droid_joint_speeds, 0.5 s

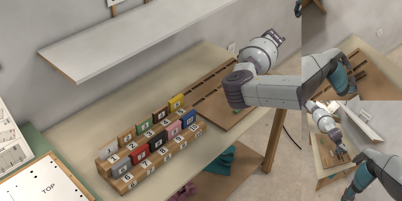R joints 11 63 39 118 88 -88 -19, 508 -532 1081, 0 0 -100, 83 55 0, 119, tips 21 -14 152, 30 130 154, 6 130 155. L joints 89 2 -89 85 30 -78 77, 693 -287 824, 0 1 -100, -98 19 0, 16, tips 24 -33 133, 25 -84 135, 9 -54 93. Torso joints 472. Base. Camera 98 1066 1824, 53 -55 -64, -75 -66 -7

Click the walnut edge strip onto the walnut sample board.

[0.00, 0.00, 0.00, 0.00, 0.00, 0.00, 0.00, 0.00, 0.000, 0.000, 0.000, 0.000, 0.000, 0.000, 0.000, 0.000, 0.000, -0.04, -0.02, -0.01, -0.05, -0.03, 0.03, 0.00, 0.86, 0.000, 0.000, 0.000, 0.000, 0.000, 0.000, 0.000, 0.000, 0.000, 0.000, 0.000, 0.000, 0.000]
